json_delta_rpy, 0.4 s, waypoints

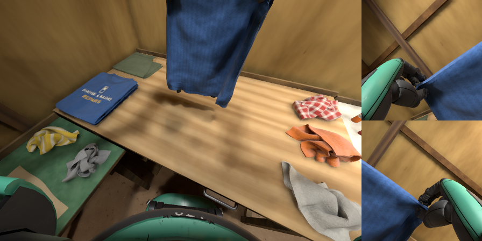R 520 -129 1233, 64 -9 -77, 76 -12 64, 2, tips 17 43 122, 20 61 126, 5 59 126, -13 52 122, -27 53 109. L 592 82 1228, 62 -15 -77, -75 19 -64, 2, tips 16 -41 123, 25 -57 127, 3 -59 127, -12 -49 122, -28 -51 109. Base. Head 6 46. Camera 135 9 1281, 59 7 -80, 10 -99 -1

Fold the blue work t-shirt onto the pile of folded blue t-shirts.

{"right": {"position": {"x": -3.1, "y": -13.2, "z": -0.2}, "rotation": {"roll": 0.1, "pitch": 0.1, "yaw": -1.3}, "grip": 0.00, "thumb": {"thumb_x": 2.7, "thumb_y": 27.4, "thumb_z": -14.8}, "index": {"index_x": -0.9, "index_y": -21.9, "index_z": -9.0}, "middle": {"middle_x": -0.2, "middle_y": -10.6, "middle_z": -5.0}, "ring": {"ring_x": 0.5, "ring_y": -0.8, "ring_z": -1.2}, "little": {"little_x": 0.1, "little_y": 0.0, "little_z": 0.0}}, "left": {"position": {"x": 1.4, "y": -14.6, "z": 0.1}, "rotation": {"roll": -0.2, "pitch": 0.0, "yaw": -1.2}, "grip": 0.00, "thumb": {"thumb_x": 3.6, "thumb_y": -30.9, "thumb_z": -16.1}, "index": {"index_x": -5.1, "index_y": 21.6, "index_z": -9.4}, "middle": {"middle_x": 1.7, "middle_y": 13.9, "middle_z": -6.9}, "ring": {"ring_x": 0.0, "ring_y": 0.1, "ring_z": 0.0}, "little": {"little_x": 0.1, "little_y": 0.0, "little_z": 0.0}}, "base": {"forward": 1.1, "left": 1.4, "turn_left": 1.0}}
